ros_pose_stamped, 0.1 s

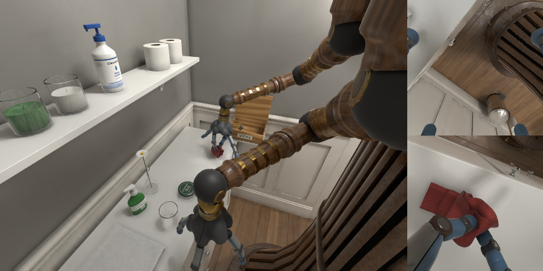R 519 -352 69, 7 17 -98, 36 91 18, 5, tips 0 -11 180, 139 0 163, -1 14 182, -134 0 167. L 329 217 144, 0 0 -100, 0 -100 0, 195, tips 0 110 179, 110 0 179, 0 -110 179, -110 0 179. Base. Camera 212 499 789, 35 -74 -58, -91 -42 -1
right_pose: {position: {x: 0.5193, y: -0.3522, z: 0.0691}, orientation: {x: 0.186, y: 0.978, z: 0.090, w: 0.016}}
right_gripper: {position: 0.0049}
right_thumb: {thumb_x: 0.0000, thumb_y: -0.0108, thumb_z: 0.1800}
right_index: {index_x: 0.1393, index_y: 0.0000, index_z: 0.1629}
right_middle: {middle_x: -0.0007, middle_y: 0.0137, middle_z: 0.1819}
right_ring: {ring_x: -0.1344, ring_y: 0.0000, ring_z: 0.1672}
left_pose: {position: {x: 0.3290, y: 0.2170, z: 0.1436}, orientation: {x: -1.000, y: 0.000, z: 0.001, w: 0.001}}
left_gripper: {position: 0.1954}
left_thumb: {thumb_x: 0.0000, thumb_y: 0.1097, thumb_z: 0.1788}
left_index: {index_x: 0.1098, index_y: 0.0000, index_z: 0.1788}
left_middle: {middle_x: 0.0000, middle_y: -0.1098, middle_z: 0.1788}
left_ring: {ring_x: -0.1098, ring_y: 0.0000, ring_z: 0.1788}
base: {forward: 0.0000, left: 0.0000, turn_left: 0.000}

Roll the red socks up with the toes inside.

right_pose: {position: {x: 0.5194, y: -0.3659, z: 0.0647}, orientation: {x: 0.142, y: 0.978, z: 0.152, w: 0.020}}
right_gripper: {position: 0.0000}
right_thumb: {thumb_x: 0.0000, thumb_y: 0.0045, thumb_z: 0.1711}
right_index: {index_x: 0.1313, index_y: 0.0000, index_z: 0.1683}
right_middle: {middle_x: -0.0002, middle_y: -0.0114, middle_z: 0.1671}
right_ring: {ring_x: -0.1312, ring_y: 0.0000, ring_z: 0.1699}
base: {forward: -0.0001, left: -0.0001, turn_left: 0.000}
